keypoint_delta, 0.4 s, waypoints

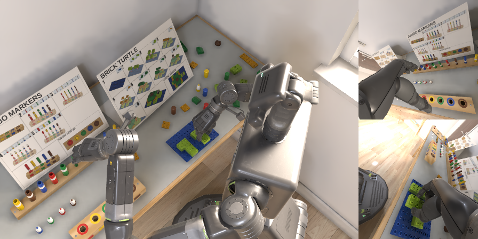R 151 1396 802, -1 100 1, -77 0 -64, 13, tips 15 28 124, 17 68 125, 7 44 63, -10 42 56, -22 41 51. L -212 1119 555, 0 100 0, 95 0 -32, 96, tips 15 12 123, 21 -106 124, 4 -106 125, -13 -107 122, -28 -104 102. Base. Camera 1455, 3 85 53, 100 -4 0

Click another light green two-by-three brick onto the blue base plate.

R500510500490500492510500508t504530489i503471488m500501499r500501499l501500500 L500500500500500500500500500 B500500500
